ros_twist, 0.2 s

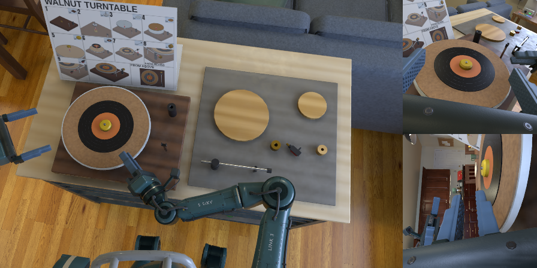R 418 170 150, 69 72 -8, 14 -24 -96, 17. L 440 398 236, 55 -80 -24, -82 -57 0, 108. Base. Camera 195 -79 1137, 31 4 -95, 14 -99 0

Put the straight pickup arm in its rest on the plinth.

right_twist: {linear: {x: 0.014, y: -0.110, z: 0.020}, angular: {x: -0.38, y: -0.37, z: 0.47}}
right_gripper: {position: 0.017}
left_twist: {linear: {x: 0.000, y: 0.000, z: 0.000}, angular: {x: 0.00, y: 0.00, z: 0.00}}
left_gripper: {position: 0.108}
cmd_vel: {linear: {x: 0.000, y: 0.000}, angular: {z: 0.00}}
